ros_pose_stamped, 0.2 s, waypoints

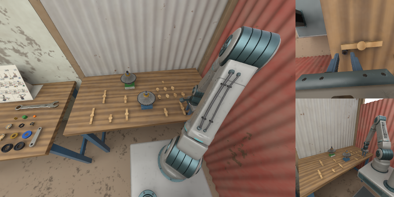R 370 -208 42, 0 1 -100, 100 0 0, 31. Base. Head -7 52. Camera -2 141 732, 61 -7 -79, -12 -99 0
pose: {position: {x: 0.3704, y: -0.2075, z: 0.0419}, orientation: {x: -0.708, y: -0.706, z: -0.004, w: 0.001}}
gripper: {position: 0.0307}
base: {forward: 0.0000, left: 0.0000, turn_left: 0.000}
head: {pan: -0.119, tilt: 0.914}

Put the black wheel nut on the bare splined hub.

pose: {position: {x: 0.3704, y: -0.2080, z: 0.0410}, orientation: {x: -0.708, y: -0.706, z: -0.004, w: 0.000}}
